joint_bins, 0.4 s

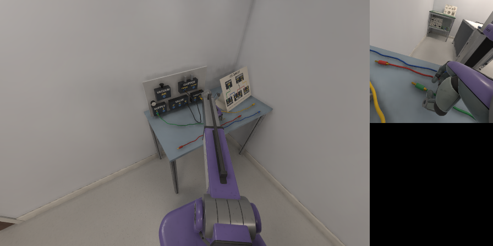R joints 25 85 288 -33 -106 161, 648 -418 35, 8 -41 -91, -100 -1 -8, 6, tips 17 30 104, 18 66 105, 6 36 87, -8 31 78, -18 32 70. Torso joints 634. Base. Camera 31 141 775, 65 -26 -72, -37 -93 0

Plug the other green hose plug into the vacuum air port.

134 120 141 130 133 135 17 128 128 128 128 128 128 128 128 128 128 128 128 128 128 128 128 128 128 128
